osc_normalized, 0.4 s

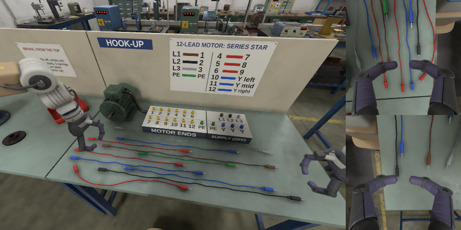R 381 -379 117, 0 21 -98, 100 0 0, 22, tips 0 -19 130, 0 19 130. L 379 380 117, 0 -21 -98, -100 0 0, 22, tips 0 20 130, 0 -19 130. Base. Head 11 42. Camera 104 16 585, 72 14 -68, 19 -98 0

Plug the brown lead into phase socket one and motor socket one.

[-0.004, 0.001, 0.002, 0.000, 0.000, 0.000, 0.66, 0.000, 0.000, 0.000, 0.000, 0.000, 0.000, -0.004, 0.002, 0.001, 0.000, 0.000, 0.000, 0.65, 0.000, 0.000, 0.000, 0.000, 0.000, 0.000, 0.408, 0.068, 0.045, 0.000, 0.000]
